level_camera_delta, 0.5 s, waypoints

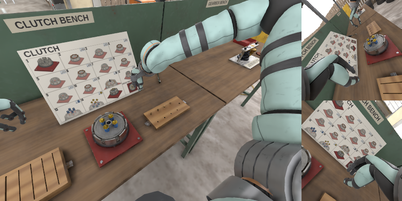R -38 358 432, 0 100 0, -53 0 85, 17, tips 12 24 104, 20 54 105, 5 54 106. L -364 328 209, 1 100 0, -39 1 -92, 5, tips 13 -27 105, 13 -52 106, 6 -37 62. Base. Head -29 41. Camera 550, 3 71 70, 100 -5 0

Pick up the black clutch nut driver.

R642537635500431500501t500500500i500500500m500501500 L500500500500500500501t500500500i500500500m500500500 B500500500
